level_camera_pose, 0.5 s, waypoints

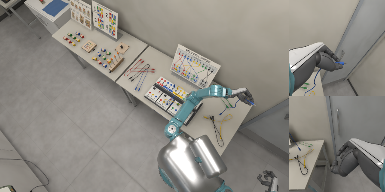R 618 1329 -37, -37 70 61, 85 0 52, 9, tips 17 30 106, 18 64 108, 6 44 74. L 507 1006 358, 65 41 -64, -71 3 -71, 0, tips 15 -37 125, 16 -60 127, 6 -45 64. Base. Camera 2387, -12 91 39, 99 13 0
R654832241463570561585500552009t500500500i500500500m500500500 L627751340565541436429503429000t500500500i500500500m500500500 B500500500

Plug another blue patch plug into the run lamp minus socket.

R654832241463571561586500552009i500500499 L627748338567534434430499428000t501490497i501512497
